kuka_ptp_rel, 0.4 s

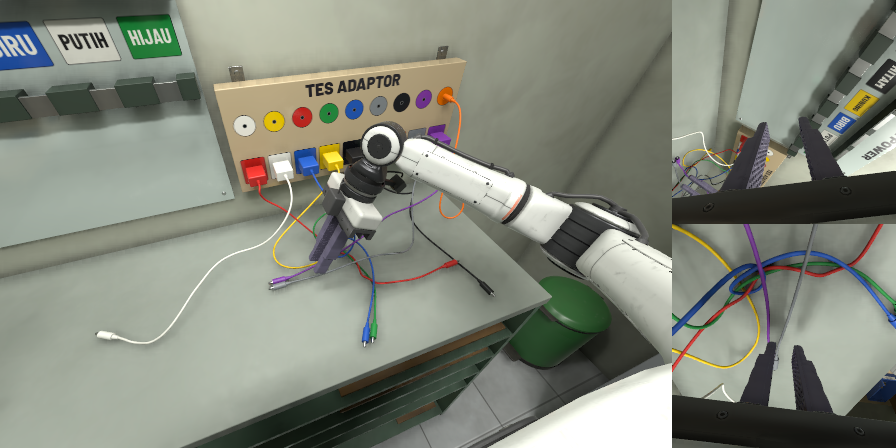R joints 57 41 -54 93 85 -85 -46, 498 -137 58, 1 44 -90, -100 3 0, 22. L joints -27 52 38 121 -72 38 83, 488 361 246, 86 -50 -12, 37 45 81, 40. Torso joints 376. Base. Head -22 43. Camera 147 -31 501, 68 -27 -68, -38 -93 0

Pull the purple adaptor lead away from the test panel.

R: PTP_REL {A1 -3.21, A2 1.68, A3 -0.14, A4 -0.89, A5 -0.67, A6 2.55, A7 -3.44}
L: PTP_REL {A1 0.03, A2 -0.04, A3 -0.01, A4 -0.08, A5 0.07, A6 0.06, A7 -0.10}
